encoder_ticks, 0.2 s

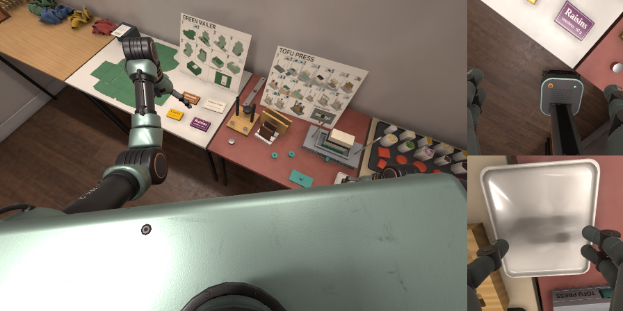R joints -42 62 88 64 -47 -56, 216 -557 55, 0 1 -100, 60 80 0, 80, tips 0 -49 145, 12 48 147, -12 48 147. L joints 37 -6 76 -5 -113 92, 588 193 266, 0 0 -100, 0 -100 0, 126, tips 0 75 145, 12 -74 147, -12 -74 147. Torso joints 945. Base. Camera 110 -9 832, 39 -4 -92, -11 -99 0
1570,2759,3053,2779,1511,1416,80,0,-49,145,12,48,147,-12,48,147,2467,1982,2910,1991,766,3090,126,0,75,145,12,-74,147,-12,-74,147,945,0,0,2048

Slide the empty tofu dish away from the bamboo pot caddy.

1581,2745,3048,2761,1502,1399,80,0,-49,145,12,48,147,-12,48,147,2466,1982,2911,1991,766,3090,126,0,75,145,12,-74,147,-12,-74,147,945,0,0,2048
